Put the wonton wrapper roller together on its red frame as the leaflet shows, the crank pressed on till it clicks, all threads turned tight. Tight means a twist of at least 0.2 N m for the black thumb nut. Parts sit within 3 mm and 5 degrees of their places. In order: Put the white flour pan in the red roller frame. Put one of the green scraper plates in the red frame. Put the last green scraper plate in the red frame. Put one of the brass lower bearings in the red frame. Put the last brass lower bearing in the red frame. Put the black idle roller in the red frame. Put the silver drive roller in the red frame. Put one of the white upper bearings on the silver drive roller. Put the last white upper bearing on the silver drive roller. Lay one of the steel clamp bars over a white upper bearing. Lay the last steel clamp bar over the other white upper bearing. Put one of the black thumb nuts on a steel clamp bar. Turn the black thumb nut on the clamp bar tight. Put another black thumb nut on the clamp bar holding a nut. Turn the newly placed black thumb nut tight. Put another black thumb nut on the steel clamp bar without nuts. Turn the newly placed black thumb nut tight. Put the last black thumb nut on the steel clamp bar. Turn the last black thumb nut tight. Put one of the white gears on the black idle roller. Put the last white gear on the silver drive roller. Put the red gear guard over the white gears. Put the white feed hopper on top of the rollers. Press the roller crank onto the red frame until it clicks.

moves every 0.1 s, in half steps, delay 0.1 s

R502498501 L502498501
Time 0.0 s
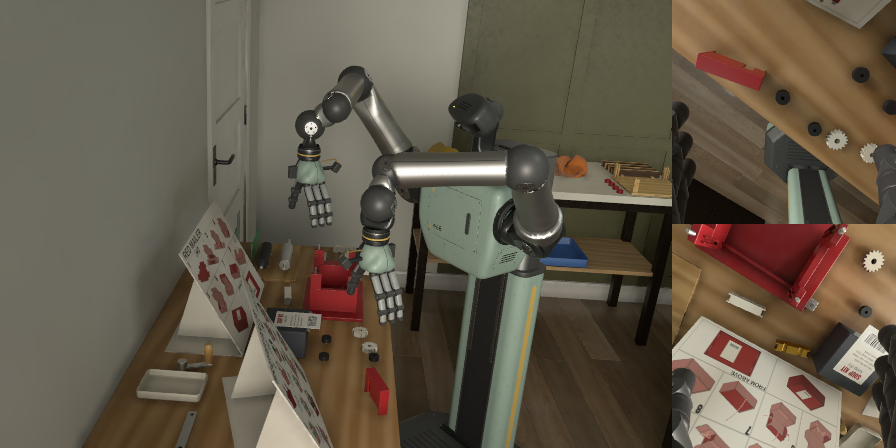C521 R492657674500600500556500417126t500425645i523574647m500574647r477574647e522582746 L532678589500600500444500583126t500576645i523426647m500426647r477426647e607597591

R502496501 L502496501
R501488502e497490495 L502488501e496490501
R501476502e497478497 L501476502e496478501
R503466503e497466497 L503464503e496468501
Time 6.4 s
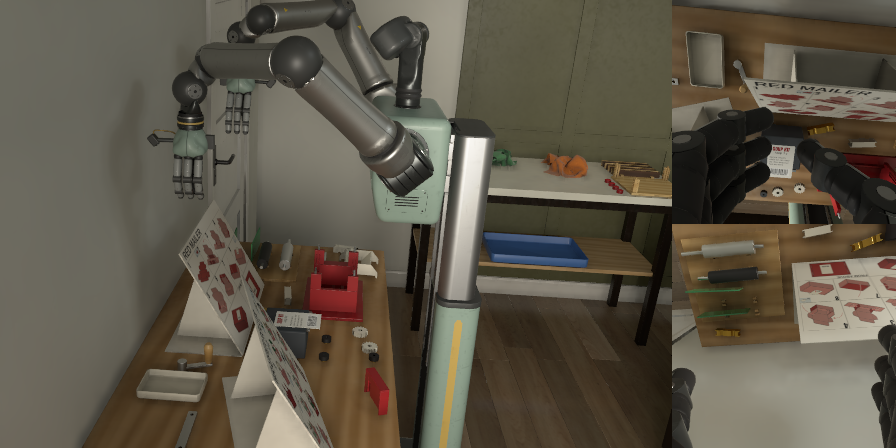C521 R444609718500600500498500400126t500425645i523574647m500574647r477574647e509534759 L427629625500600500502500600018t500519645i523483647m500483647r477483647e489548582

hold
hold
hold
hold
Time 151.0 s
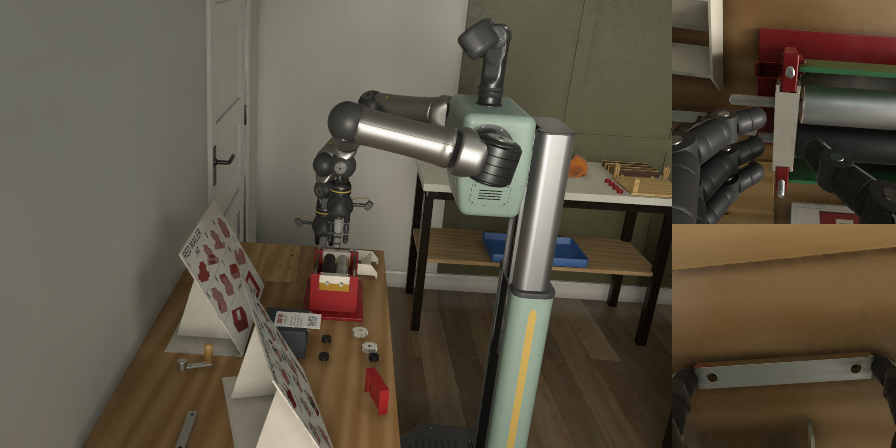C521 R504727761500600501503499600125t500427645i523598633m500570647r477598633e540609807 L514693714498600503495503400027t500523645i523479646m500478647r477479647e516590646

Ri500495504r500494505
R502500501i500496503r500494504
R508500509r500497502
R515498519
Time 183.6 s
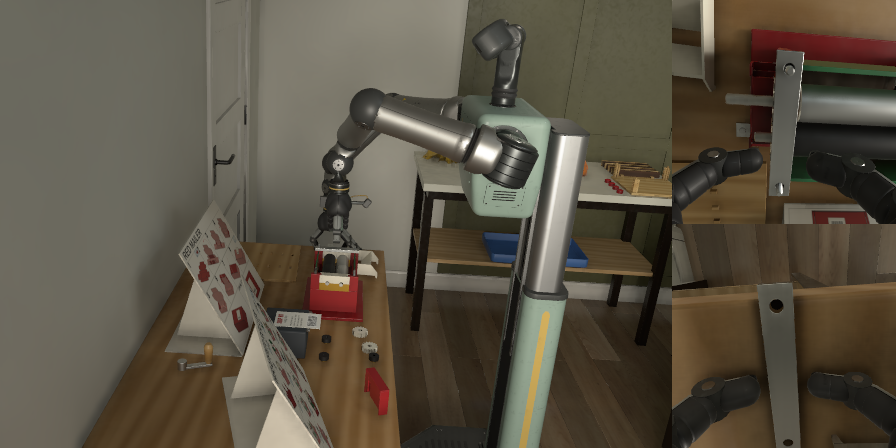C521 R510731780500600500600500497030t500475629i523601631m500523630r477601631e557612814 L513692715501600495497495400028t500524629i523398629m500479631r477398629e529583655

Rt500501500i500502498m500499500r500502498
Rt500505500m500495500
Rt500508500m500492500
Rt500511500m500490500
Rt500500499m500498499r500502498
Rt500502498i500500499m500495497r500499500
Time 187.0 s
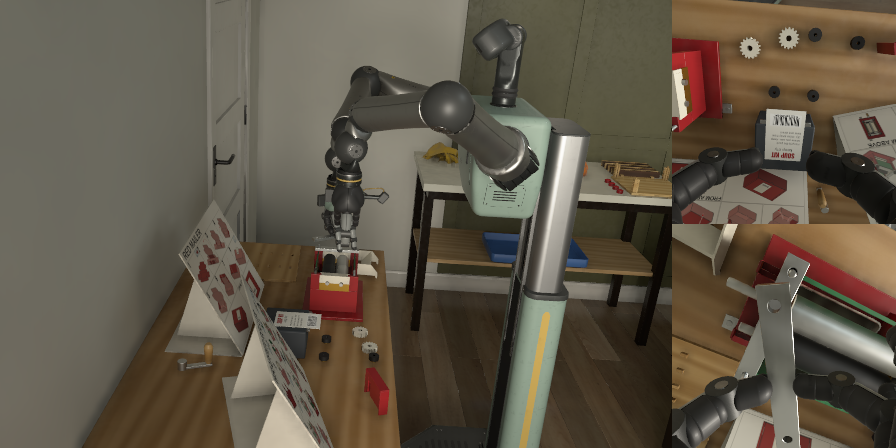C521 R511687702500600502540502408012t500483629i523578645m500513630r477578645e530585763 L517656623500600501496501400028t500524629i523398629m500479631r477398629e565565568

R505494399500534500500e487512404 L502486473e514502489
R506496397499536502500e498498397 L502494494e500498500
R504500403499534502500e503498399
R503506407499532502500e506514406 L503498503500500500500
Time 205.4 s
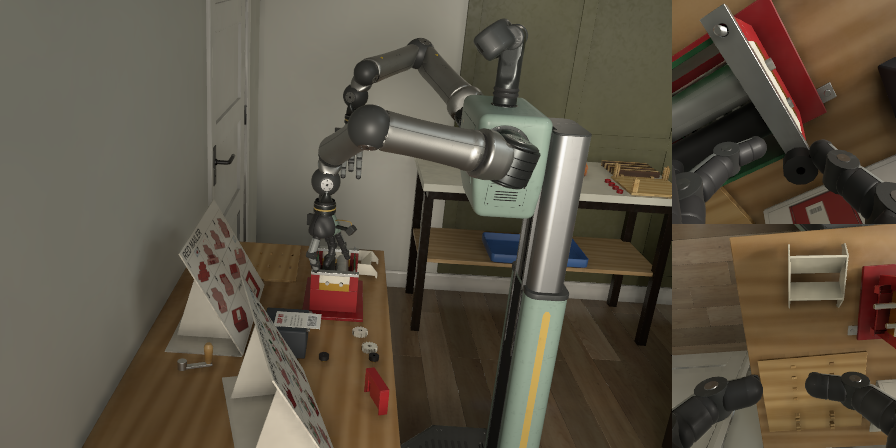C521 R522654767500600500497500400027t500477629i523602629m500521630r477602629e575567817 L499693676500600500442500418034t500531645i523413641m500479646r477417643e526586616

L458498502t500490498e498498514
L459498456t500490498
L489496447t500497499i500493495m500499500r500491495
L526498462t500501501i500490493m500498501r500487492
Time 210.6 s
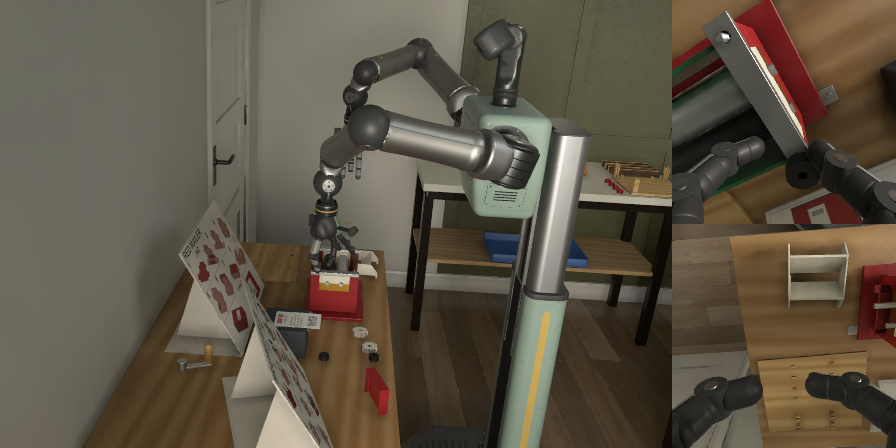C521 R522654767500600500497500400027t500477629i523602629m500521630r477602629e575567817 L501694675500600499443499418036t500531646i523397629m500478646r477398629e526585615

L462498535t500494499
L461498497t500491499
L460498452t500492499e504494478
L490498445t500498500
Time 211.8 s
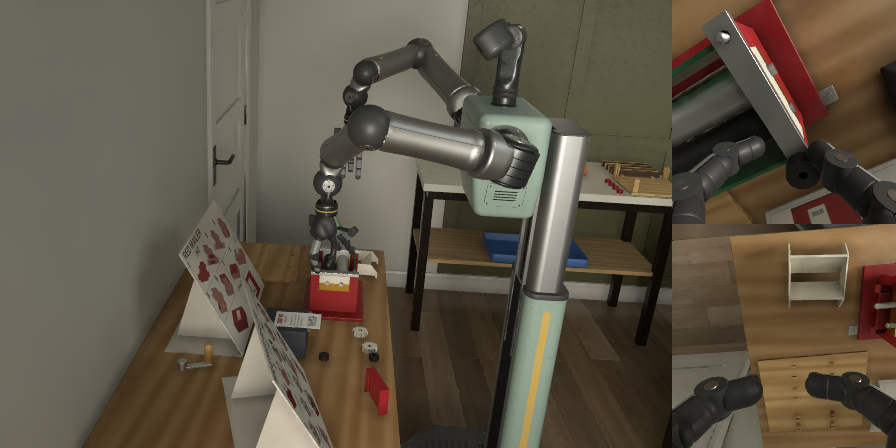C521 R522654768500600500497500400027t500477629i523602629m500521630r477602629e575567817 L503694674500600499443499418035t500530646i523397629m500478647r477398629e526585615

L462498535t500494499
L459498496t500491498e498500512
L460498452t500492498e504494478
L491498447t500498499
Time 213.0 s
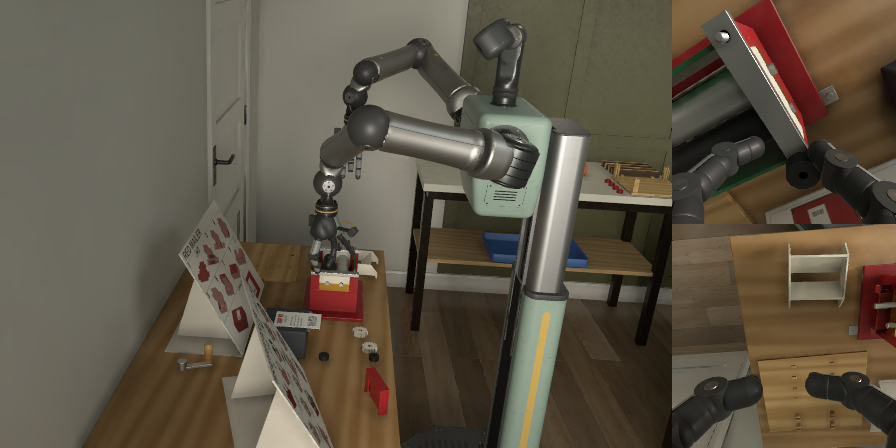C521 R522654768500600500497500400027t500477629i523602629m500521630r477602629e575567817 L503694674500600499442499418035t500530646i523397629m500478646r477398629e526585615

L466498536
L487498502t500491498e500496506
L505496464t500491498
L510496461t500493498
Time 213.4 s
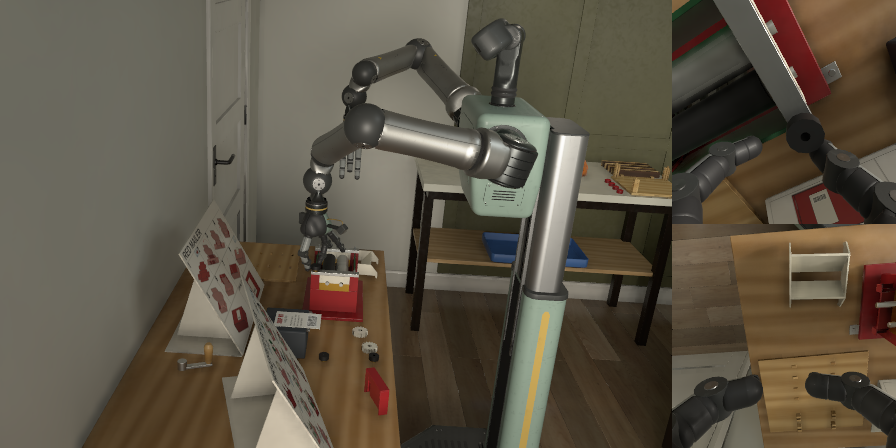C521 R522654769500600500497500400027t500477629i523602629m500521630r477602629e575567817 L498694675500600500442500419032t500526645i523397629m500476646r477398629e526585616

hold
L502498494
Lt500501500
Lt500503501
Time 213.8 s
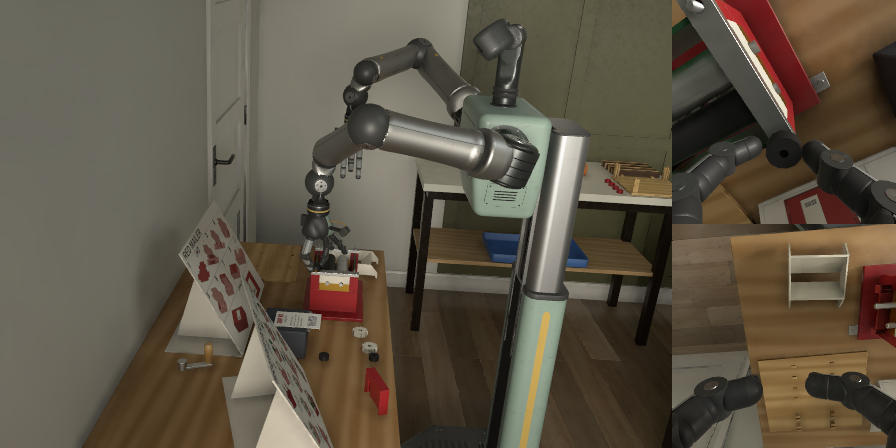C521 R522654768500600500497500400027t500477629i523602629m500521630r477602629e575567817 L499694673500600500442500419028t500522644i523397629m500476646r477398629e527585614

hold
hold
hold
hold
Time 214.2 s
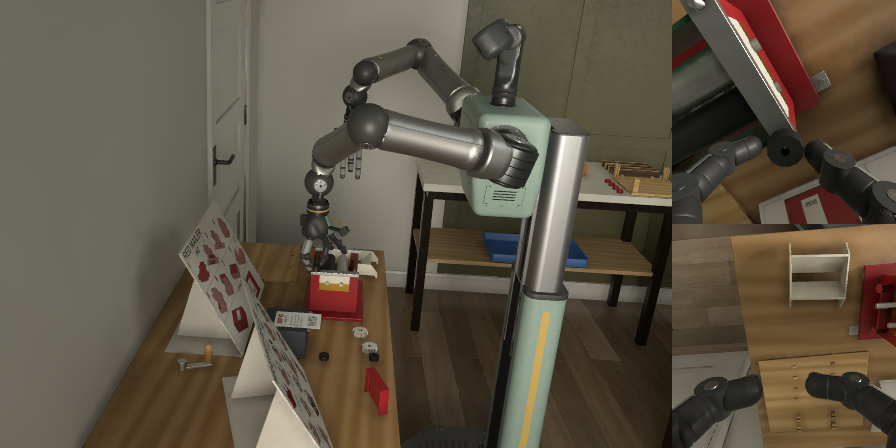C521 R522654768500600500497500400027t500477629i523602629m500521630r477602629e575567817 L499694673500600500442500419030t500524645i523397629m500476646r477398629e527585614

hold
hold
L502498499500506500500t500497500m500503500
L502498499500510500500t500494500m500507500
L502500499500514500500t500491500m500510500
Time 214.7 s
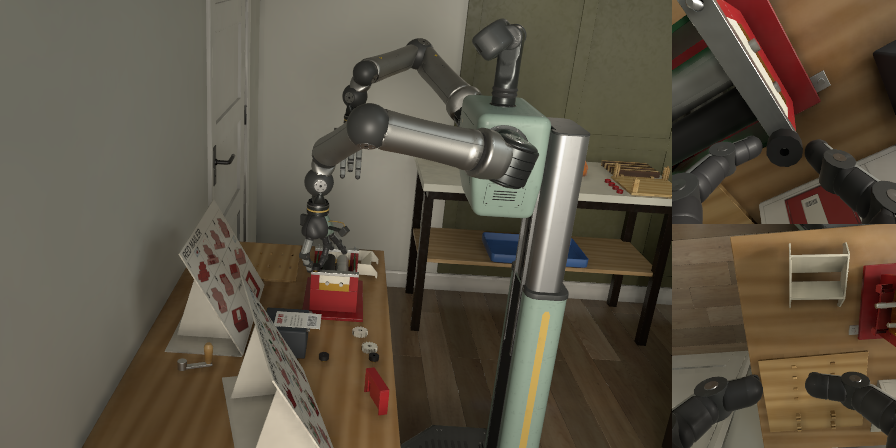C521 R522654768500600500497500400027t500477629i523602629m500521630r477602629e575567817 L499694673500600500439500420028t500523645i523397629m500478646r477398629e527584615

L503500497500518500500t500497499m500505498
L502500499500528500500t500486494i500504503m500521490r500504503
L502500499500542500500t500473486i500506505m500539475r500506505
L502498499502568501500t500465479i500506505m500548464r500506505
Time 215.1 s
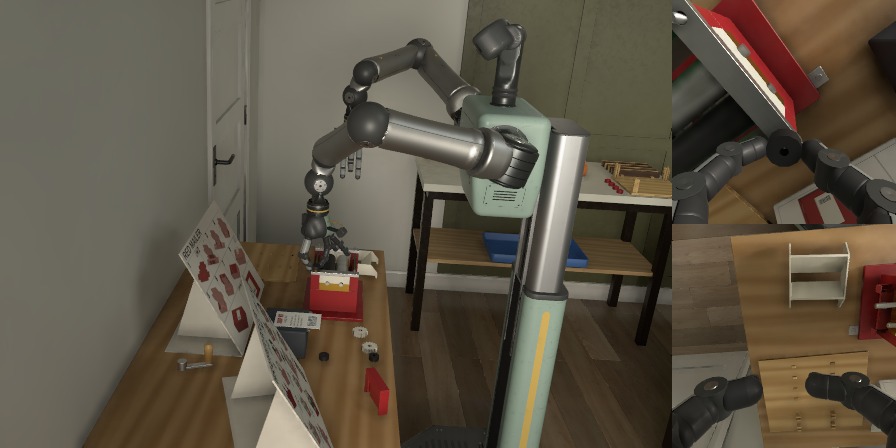C521 R522654768500600500497500400027t500477629i523602629m500521630r477602629e575567817 L499694673500600500426500433020t500520644i523400631m500482645r477400631e527583616

L503498497502590501500t500467480i500506505m500547466r500506505e504476516
L503498497502600501500t500466480i500506505m500548466r500506505e501490511
L503496497499600502500i500507505m500548465r500507505
L502496499501600502500i500507504r500507504e499502502
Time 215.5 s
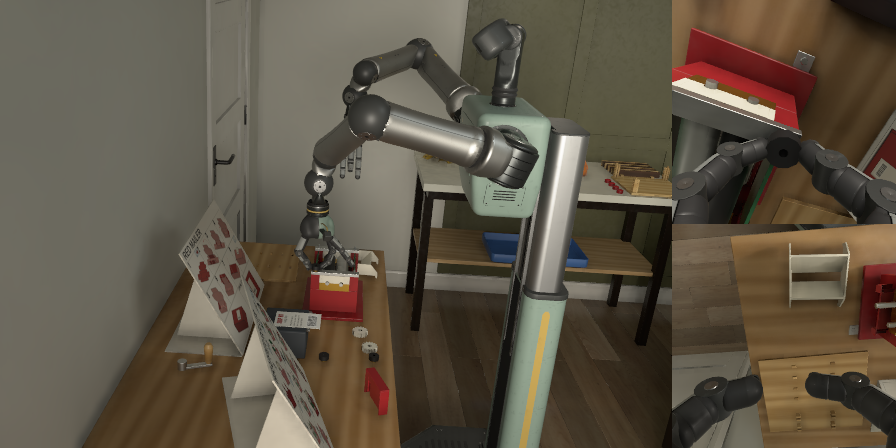C521 R522654768500600500497500400027t500477629i523602629m500521630r477602629e575567817 L499694673500600500400500502018t500518643i523407637m500483645r477408638e527580617

L501498498502602501500i500507504r500504503
L501496496502598501500i500507504r500505503e498506499
L501496498499600502500i500507504r500505503
L501498498499602502500i500507503r500502501e498508501
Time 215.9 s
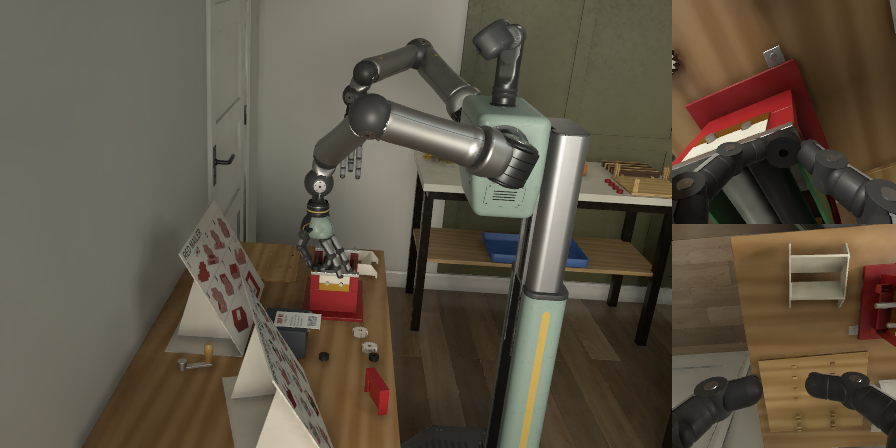C521 R522654768500600500497500400027t500477629i523602629m500521630r477602629e575567817 L499694673500600500430500571018t500518643i523416642m500483645r477414642e527580618

L501496498502600501500r500502501
L499496498502600501500i500504502r500502501e500502500
L499496498501602502500
L499496498502602501500e499504498
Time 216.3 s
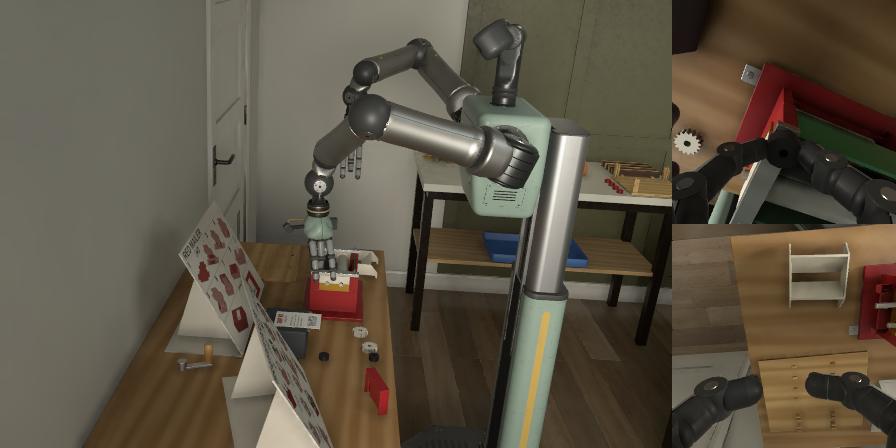C521 R522654768500600500497500400027t500477629i523602629m500521630r477602629e575567817 L499694673500600500490500599018t500518643i523421645m500483645r477416643e527580618

L499498498502600501500r500502501
L498496499502600501500e500500500
L500496500502600501500e500502500
L500496500502600501500
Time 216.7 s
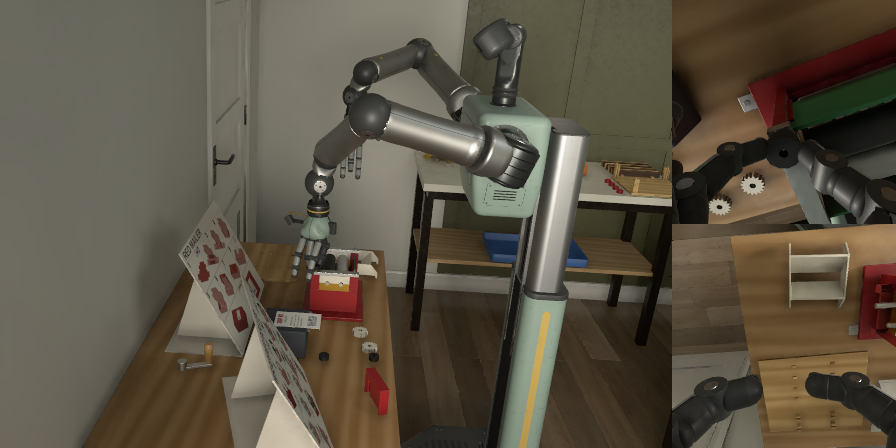C521 R522654768500600500497500400027t500477629i523602629m500521630r477602629e575567817 L499694673500600500561500580018t500518643i523422645m500483645r477418644e527580617

L500496500502596501500
L500496500502558501500
L500496500502520501500
hold
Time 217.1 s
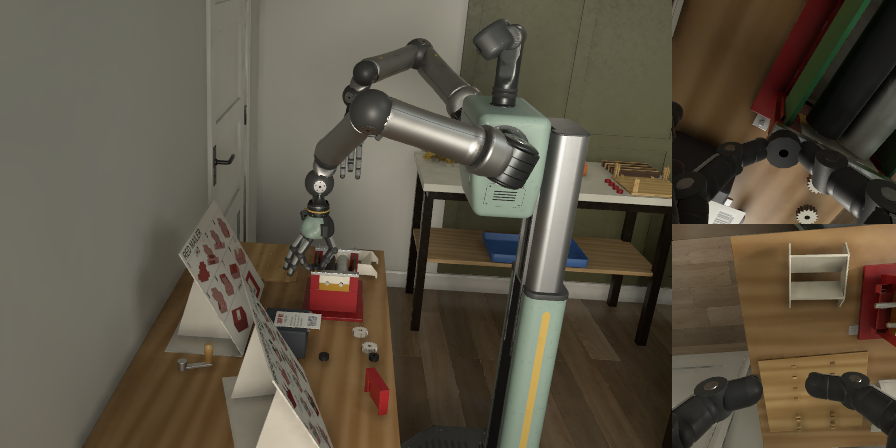C521 R522654768500600500497500400027t500477629i523602629m500521630r477602629e575567817 L499694673500600500593500536018t500518643i523422645m500483645r477418644e528577619

hold
L500496500500504500500t500474487m500539477r500501500
L500496500500508500500t500491497m500515495
L499496502502502501500t500501500m500500501r500499500
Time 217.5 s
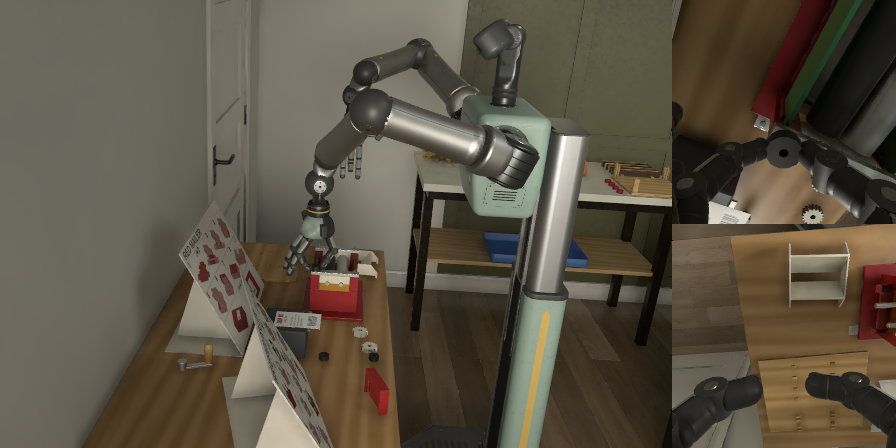C521 R522654768500600500497500400027t500477629i523602629m500521630r477602629e575567817 L499694673500600500595500532019t500519644i523422645m500483645r477419644e528577619

L500498500502486501500r500499500
L502498501500452500500t500500499m500500499
L502498501500420500500m500500499
L502500499500406500500t500500499m500499499
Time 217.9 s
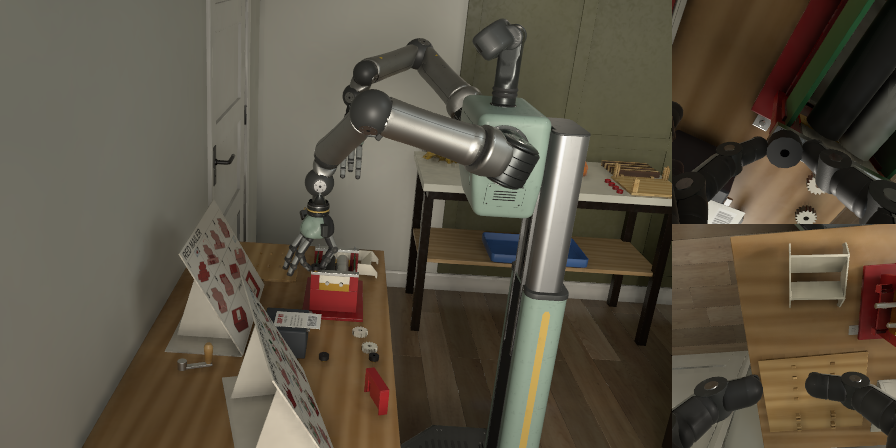C521 R522654768500600500497500400027t500477629i523602629m500521630r477602629e575567817 L499694673500600500584500554023t500521644i523422645m500481646r477418644e527580617

L502500499500402500500
L502498499500402500500t500501500
L503498497501402498500e496522493
L502500499500404500500
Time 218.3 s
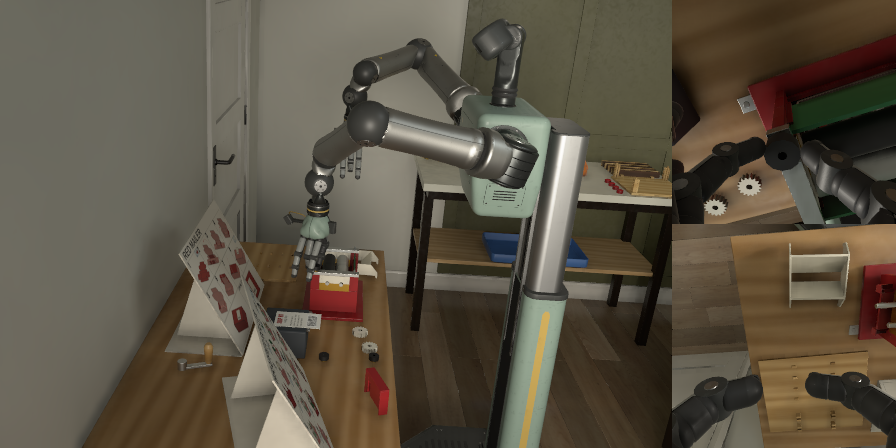C521 R522654768500600500497500400027t500477629i523602629m500521630r477602629e575567817 L499694673500600500517500599025t500522643i523422645m500479645r477418644e527585614

L502500499500404500500t500500501
L502498499500404500500t500499500
L502498501500404500500
L502500499500402500500
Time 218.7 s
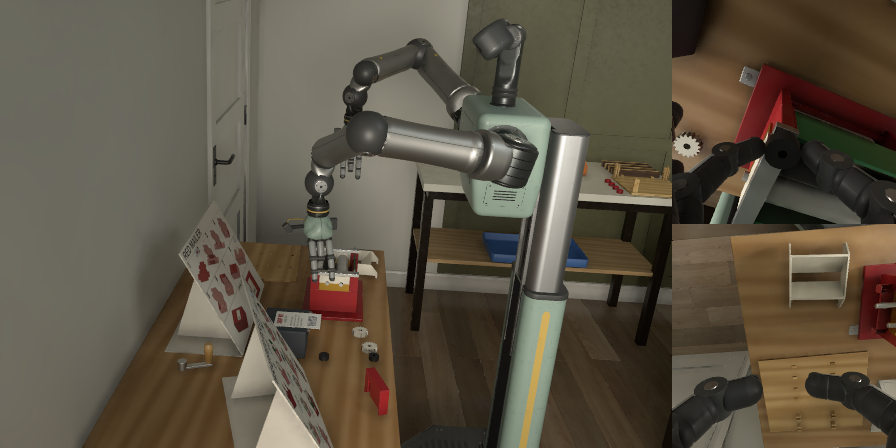C521 R522654768500600500497500400027t500477629i523602629m500521630r477602629e575567817 L499694673500600501454499589025t500522644i523422645m500479646r477418644e526591612

L502498499500412500500m500502500
L502498499500446500500
L502498499500482500500
hold
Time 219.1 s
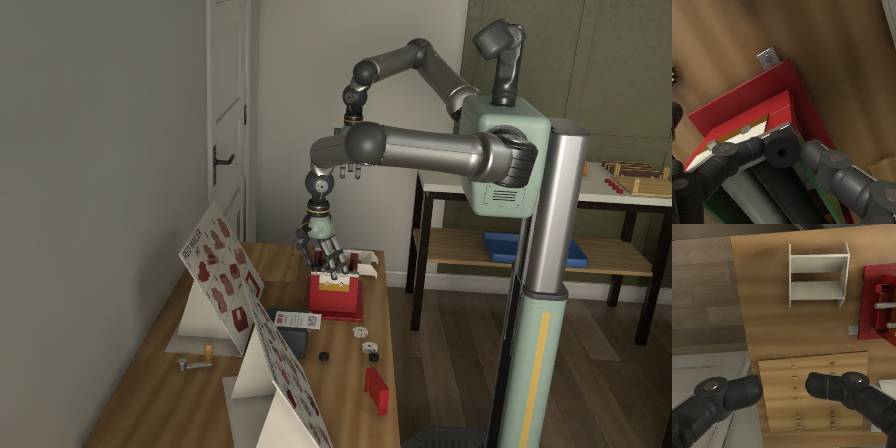C521 R522654768500600500497500400027t500477629i523602629m500521630r477602629e575567817 L499694673500600500416499554025t500521643i523422645m500479646r477418644e526594610

L502500501500500500500m500502499
hold
L502498499t500502502i500475484m500499501r500479485
L502498499500506500500t500498501m500498501
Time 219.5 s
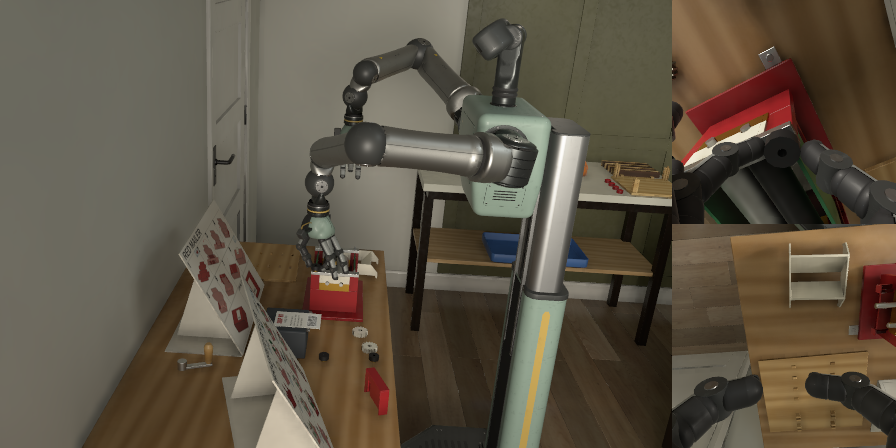C521 R522654768500600500497500400027t500477629i523602629m500521630r477602629e575567817 L499694673500600500416500554025t500522644i523417643m500479646r477414642e526594610

L502498499500510500500t500494501
L503500497500514500500t500496500e500492508
L503500497500518500500t500496500r500498498
L503500497500528500500t500488495i500501500m500520493r500501501
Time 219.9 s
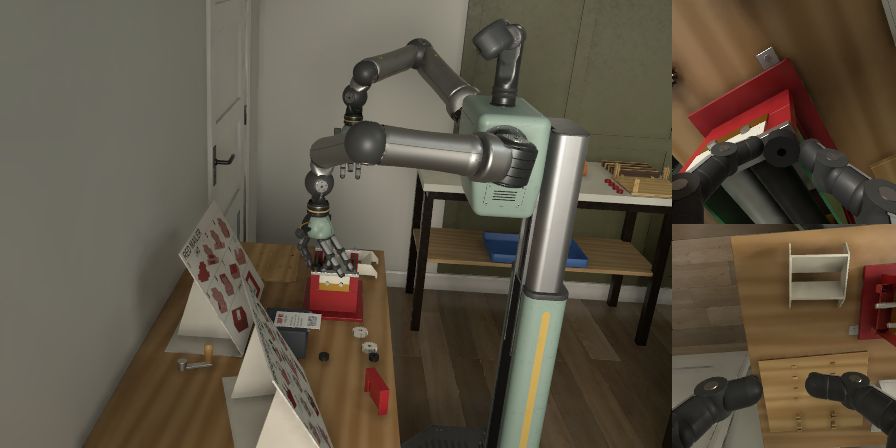C521 R522654768500600500497500400027t500477629i523602629m500521630r477602629e575567817 L499694673500600500421500561024t500519645i523398630m500478646r477398629e526592611

L503500497500542500500t500475487i500504503m500539479r500505504
L503498497500566500500t500465478i500506505m500550464r500506505
L503498497502586501500i500506505m500548466r500506505
L503498497502596501500i500506505m500549466r500506505
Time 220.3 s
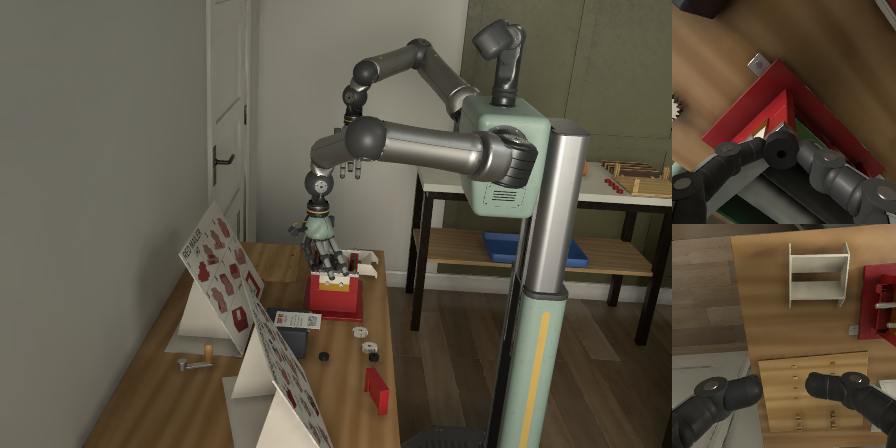C521 R522654768500600500497500400027t500477629i523602629m500521630r477602629e575567817 L499695673500600500451500587018t500517644i523402633m500481645r477402633e526590612

L503496497500598500500t500466479i500507505r500506505
L501496496499600502500i500507504r500507505e502470520
L501498496502598501500i500507504
L501496496502598501500i500507504
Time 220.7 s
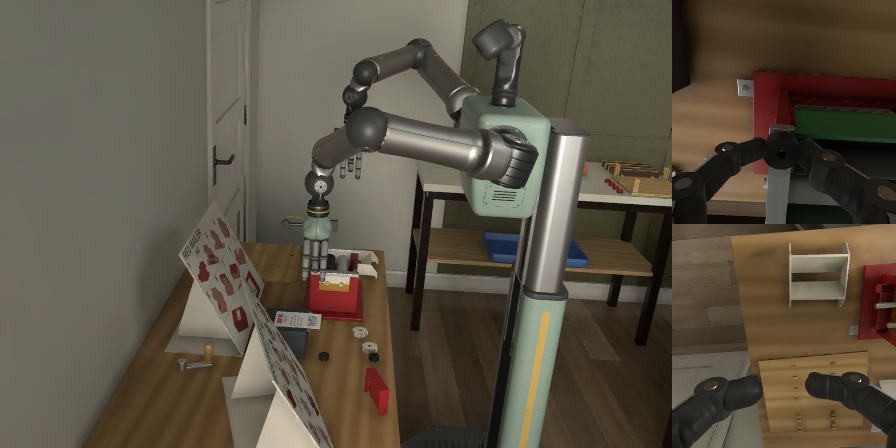C521 R522654768500600500497500400027t500477629i523602629m500521630r477602629e575567817 L499695673500600500533500595018t500517644i523412640m500481645r477410640e527584615

L499496496502596501500i500507504r500503502
L499498496502598501500i500507504
L499496496502592501500
L499496498501556502500
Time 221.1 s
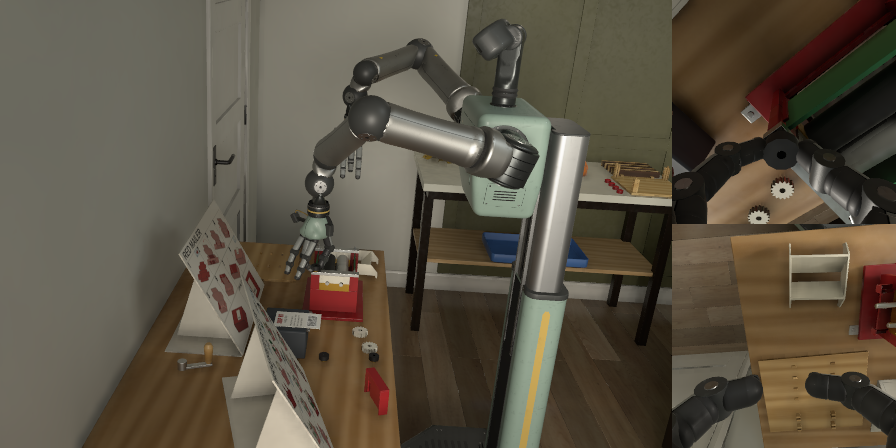C521 R522654768500600500497500400027t500477629i523602629m500521630r477602629e575567817 L499695673500600500583500556018t500517644i523419644m500481645r477413641e528579618

hold
L501498498500500500500
hold
hold
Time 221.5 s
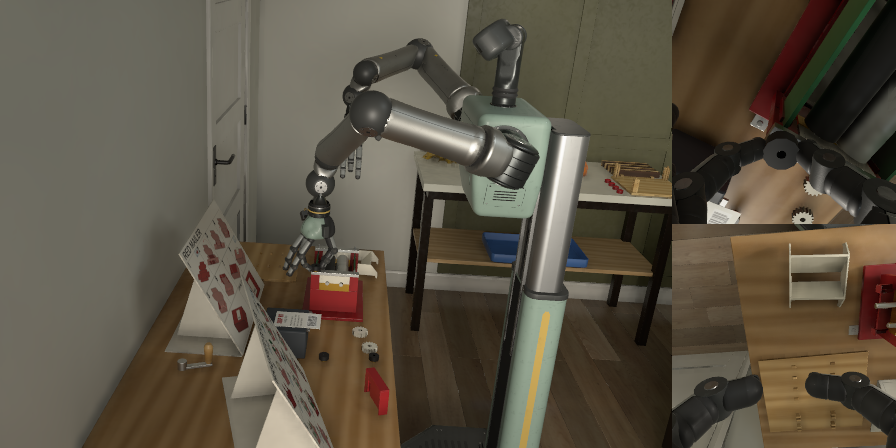C521 R522654768500600500497500400027t500477629i523602629m500521630r477602629e575567817 L499695673500600500590500543018t500517644i523420645m500481645r477413641e528579619

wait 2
Lt500467480i500501500m500547468
L501498498500494500500t500483493m500526489
L501498498500490500500t500501500i500499500m500501500
L501498498502490501500i500499500m500500501
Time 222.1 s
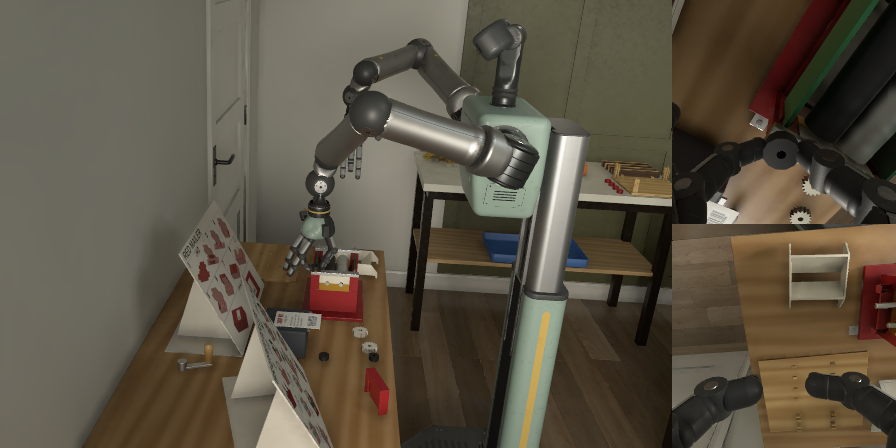C521 R522654768500600500497500400027t500477629i523602629m500521630r477602629e575567817 L499695673500600500589500546019t500517644i523421645m500481646r477413641e528579619

L502500499502484501500m500499500
L502500499500456500500t500499499
L502500499500428500500t500500499m500499499
L502500499500416500500t500502499m500499499
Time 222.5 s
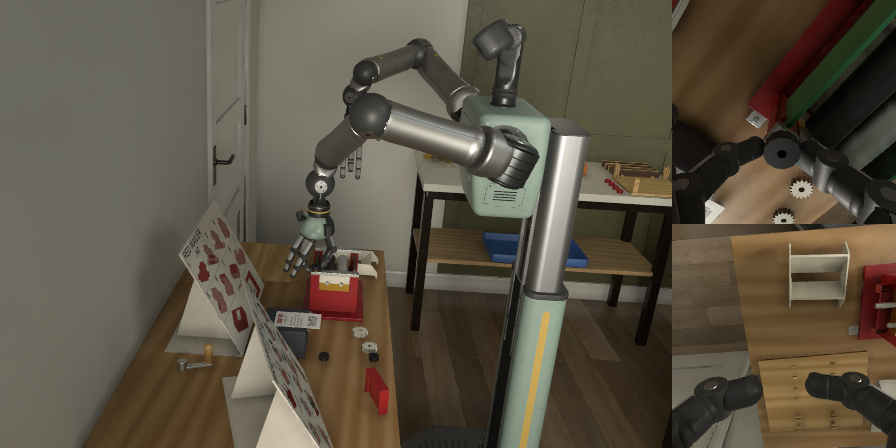C521 R522654768500600500497500400027t500477629i523602629m500521630r477602629e575567817 L499695673500600500569500573024t500520644i523420645m500478646r477413641e527581616

L502498499500414500500m500499499
L502498499500412500500t500501500
L502500499500422500500i500499499r500499499
L503500497500450500500m500501500
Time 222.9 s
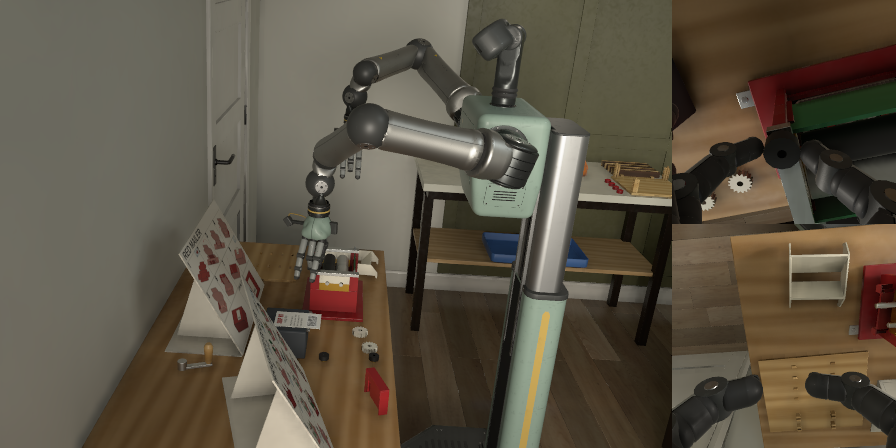C521 R522654768500600500497500400027t500477629i523602629m500521630r477602629e575567817 L499695673500600500519500598026t500521643i523420645m500478645r477413641e526587614

L503498497500482500500t500502501i500493496m500501501r500495496
Lt500502501i500489494m500500501r500492495
hold
Lt500502500i500489493r500492494
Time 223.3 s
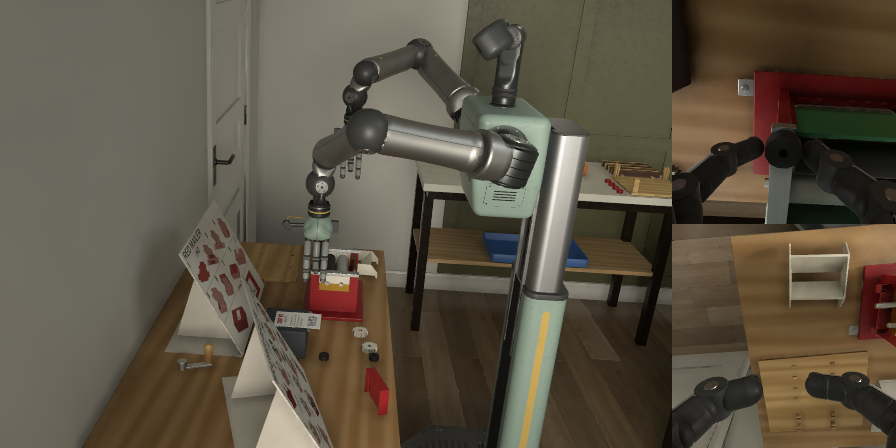C521 R522654768500600500497500400027t500477629i523602629m500521630r477602629e575567817 L499695673500600500504500600027t500523644i523412640m500478646r477407637e526587613

L501500498500500500500t500502500i500490492m500499500r500493495
L501498498500502500500t500497501i500489491m500502501r500493494
L502498499500508500500t500493501m500506501
L502498499500510500500t500490500m500509500
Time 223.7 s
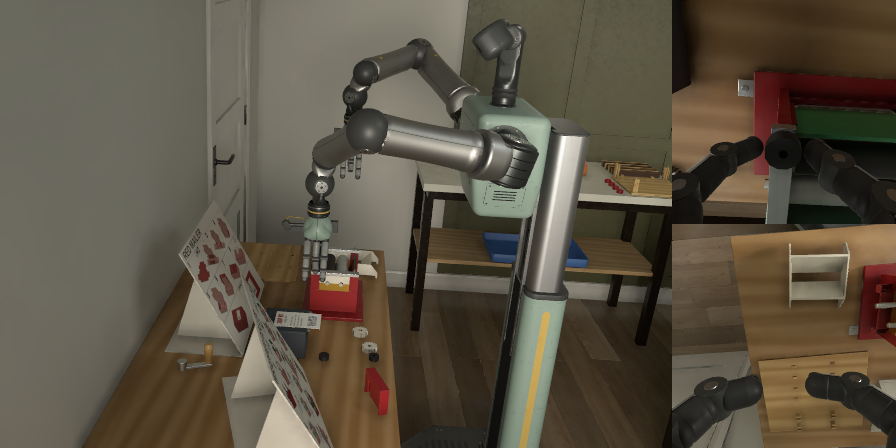C521 R522654768500600500497500400027t500477629i523602629m500521630r477602629e575567817 L499695673500600500507500600025t500522645i523399630m500479647r477400631e526587613

L502498499500512500500t500495500m500506500
L501498498500518500500t500493497i500501501m500512495
L501500496500526500500t500479490i500505504m500533482r500501500
L501500496502534501500t500467480i500506505m500549465r500504503e502488509
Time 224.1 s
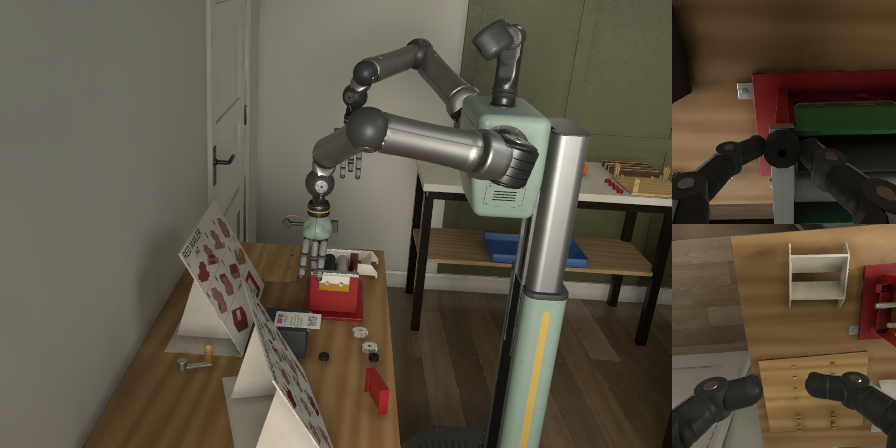C521 R522654768500600500497500400027t500477629i523602629m500521630r477602629e575567817 L499695673500600500518500598021t500519645i523398630m500481647r477400631e526586614

L501498498502536501500t500464477i500506505m500551461r500506505
L498496499499536502500t500464477i500506505r500505504
L498496499499538502500t500465478i500506505r500503502
L498496499502530501500i500507505r500503502
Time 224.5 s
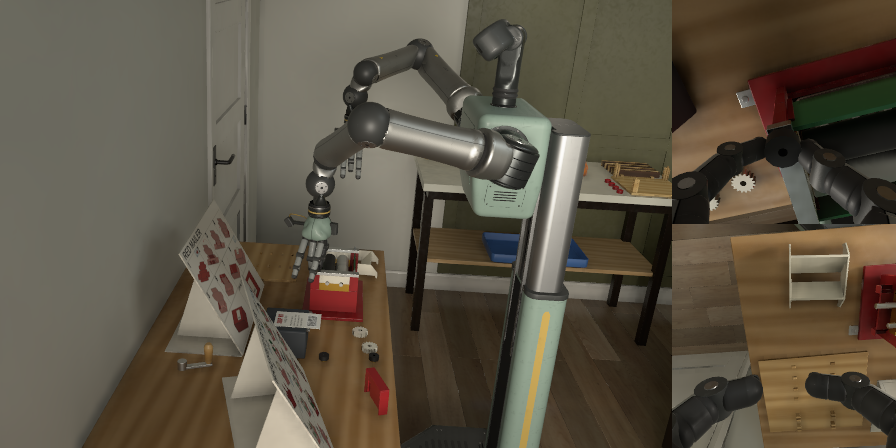C521 R522654768500600500497500400027t500477629i523602629m500521630r477602629e575567817 L500695673500600499546501589017t500517644i523406636m500482646r477408638e527583616

Li500506504
Lm500551463r500503502
Li500504502r500503502
hold
L496496501502510501500i500504502m500551462
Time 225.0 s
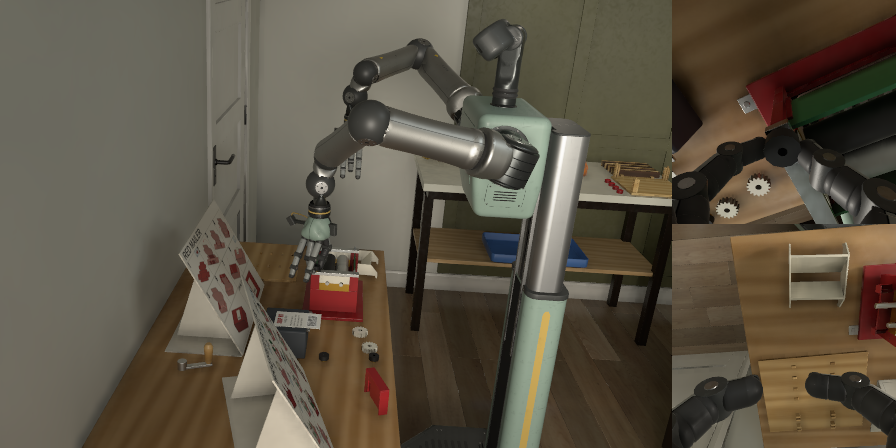C521 R522654768500600500497500400027t500477629i523602629m500521630r477602629e575567817 L500695673500600500552500586017t500517644i523414641m500482646r477412641e527583616

L496496501502522501500i500505502
L498496501501530502500
L498496501501532502500i500505502
L498496501502526501500i500504502m500550463r500501500
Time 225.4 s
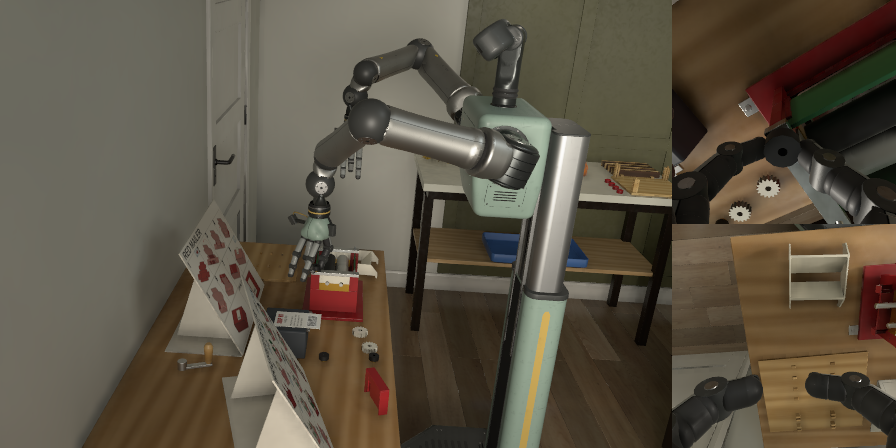C521 R522654768500600500497500400027t500477629i523602629m500521630r477602629e575567817 L500695672500600500567500575017t500517644i523419644m500482646r477413641e527582616

L498496501502514501500
L498496501r500502501
Lr500504502
hold
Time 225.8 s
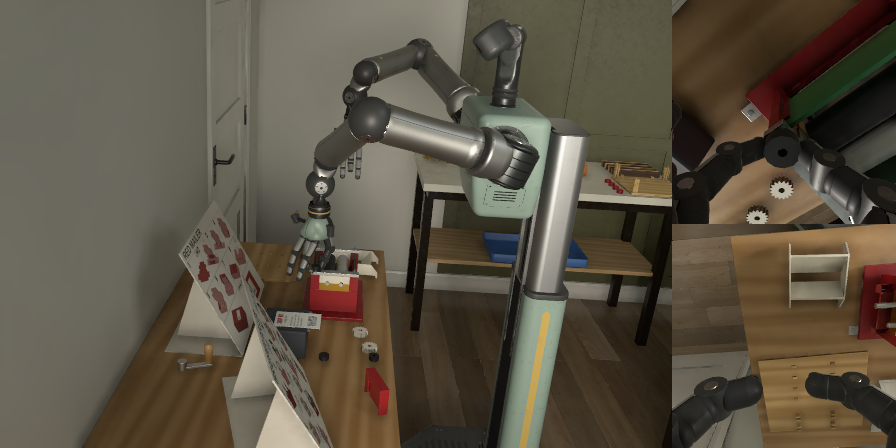C521 R522654768500600500497500400027t500477629i523602629m500521630r477602629e575567817 L500695672500600500570500571018t500517644i523422645m500482646r477417643e527581616

L502498499500500500500
Lr500503501
hold
Lr500503501
L502498499500500500500r500503501
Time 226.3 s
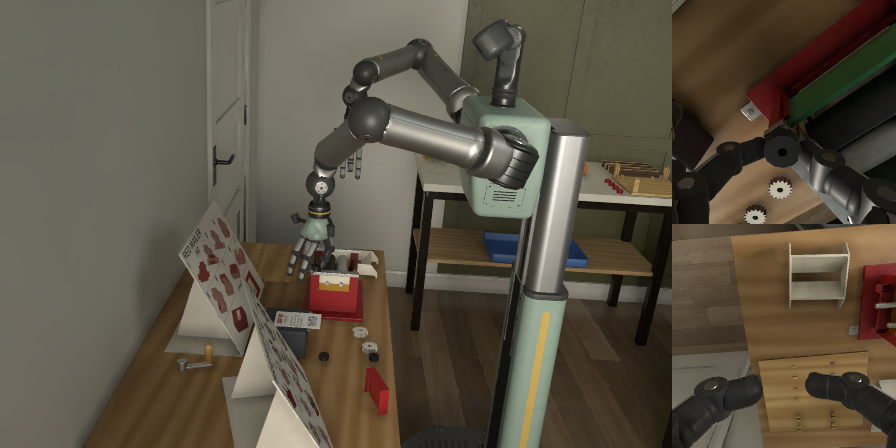C521 R522654768500600500497500400027t500477629i523602629m500521630r477602629e575567817 L500695672500600500569500572018t500517644i523422645m500482646r477420644e527581616

hold
hold
hold
L500496500500500500500t500474487m500539477
L498496501500498500500t500492497m500513496
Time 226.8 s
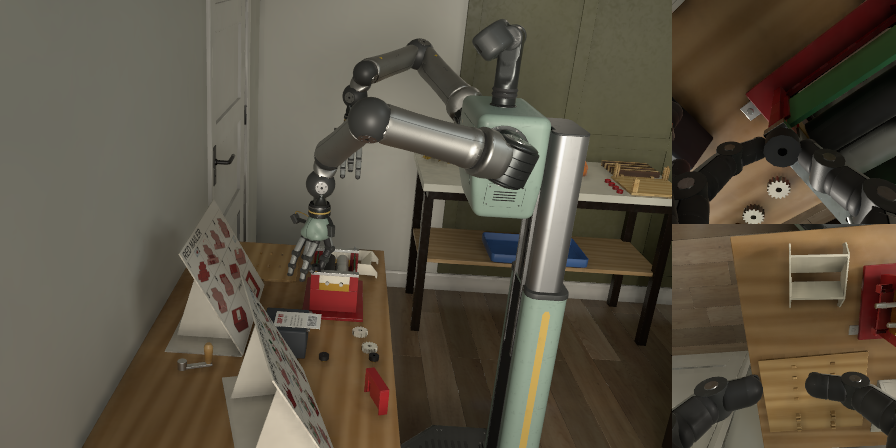C521 R522654768500600500497500400027t500477629i523602629m500521630r477602629e575567817 L500695672500600500567500574017t500517644i523422645m500482646r477422645e527582616

L497496503500494500500t500501500m500500501
L498496501502492501500m500499500
L498498501502494501500t500500499
L500496500t500500499
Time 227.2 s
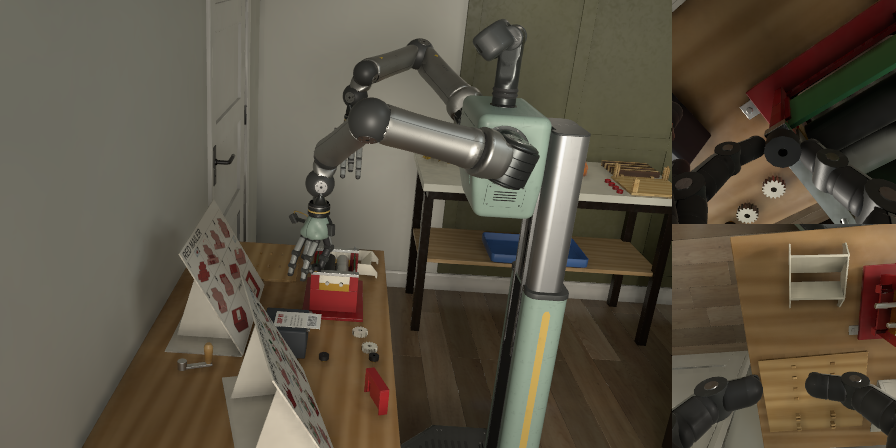C521 R522654768500600500497500400027t500477629i523602629m500521630r477602629e575567817 L499695673500600500564500577023t500520645i523422645m500479647r477422645e527582616

L502486499t500502499m500498499
L502472499t500506500i500491495m500496499r500491495
L502464499t500507500i500486492m500495499r500486492
L503464497t500505501i500486492m500497500r500482490
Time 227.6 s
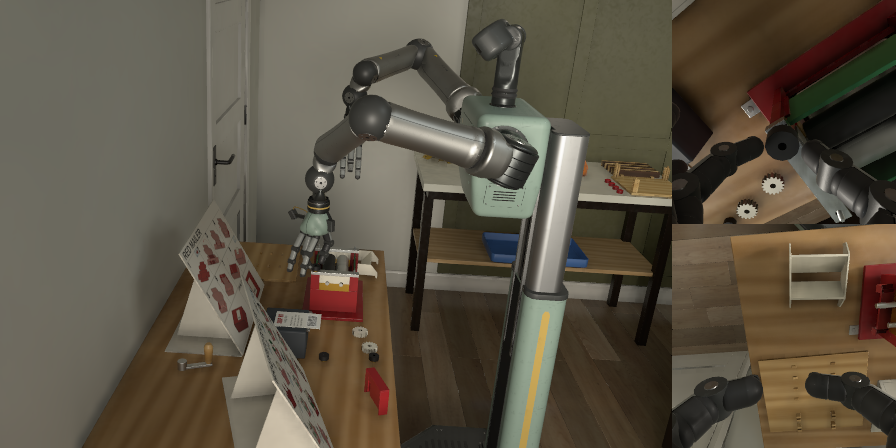C521 R522654768500600500497500400027t500477629i523602629m500521630r477602629e575567817 L499689673500600501564500577033t500525644i523413640m500475646r477412640e528579615

L503478497i500487492r500485491
Li500490493m500500501r500490493
Li500491493r500495495
Lr500497497
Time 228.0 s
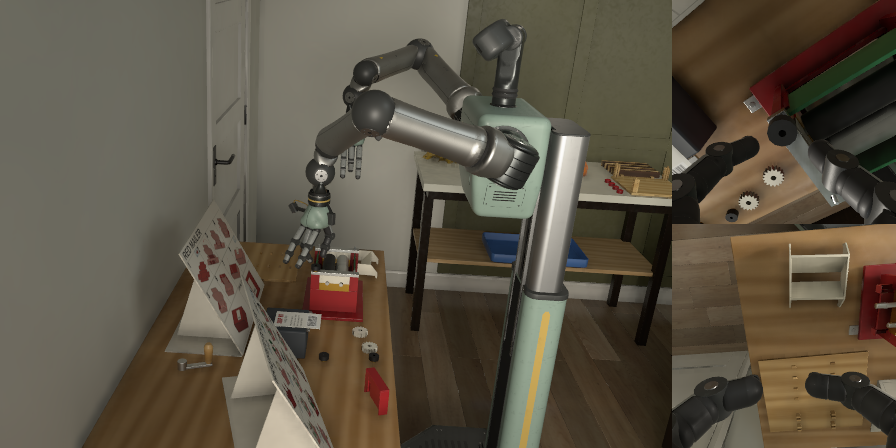C521 R522654768500600500497500400027t500477629i523602629m500521630r477602629e575567817 L499687673500600500564500577035t500527645i523400632m500475647r477400632e529577615

Lr500497497
Li500498498r500497498
L503498497
L504498495r500497497
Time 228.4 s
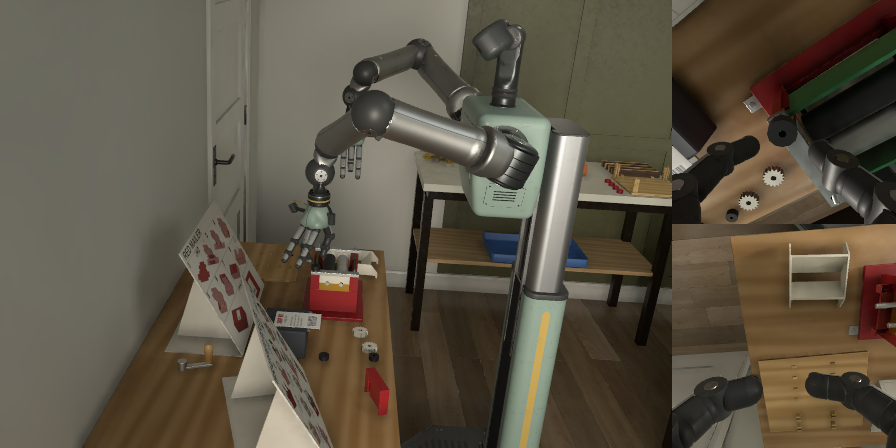C521 R522654768500600500497500400027t500477629i523602629m500521630r477602629e575567817 L499687673500600500564500577035t500527645i523398629m500475647r477400631e529577615

hold
hold
hold
L506500481500480500500t500501500m500499500
L508500461500460500500
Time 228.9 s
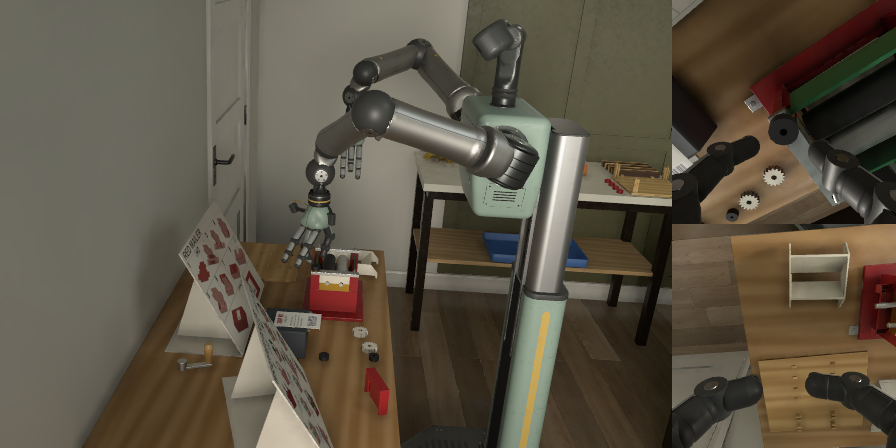C521 R522654768500600500497500400027t500477629i523602629m500521630r477602629e575567817 L499687672500600500562500578035t500527645i523397629m500475647r477398629e529578613

L510500445500446500500
L511500436500436500500
L511502435500432500500
L511502435500432500500
